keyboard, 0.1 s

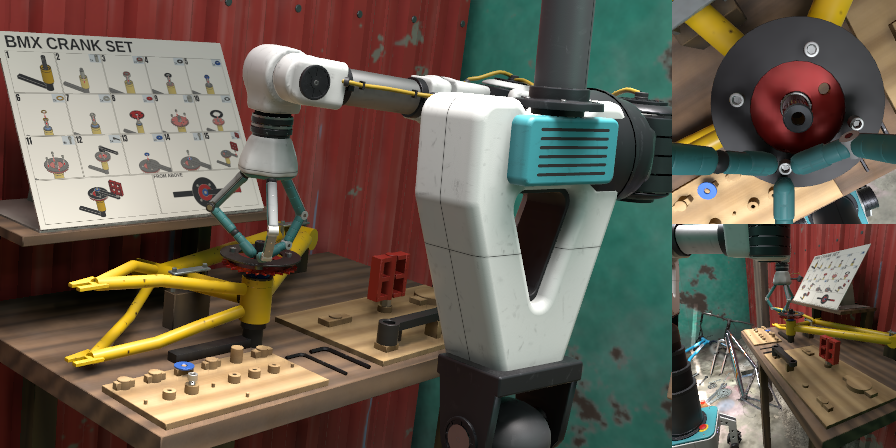R -71 405 1440, 0 100 0, 96 0 -27, 11, tips 0 -12 167, 11 6 167, -10 6 167. Base. Camera 531, 2 22 98, 99 -11 0

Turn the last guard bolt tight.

> q3 x1
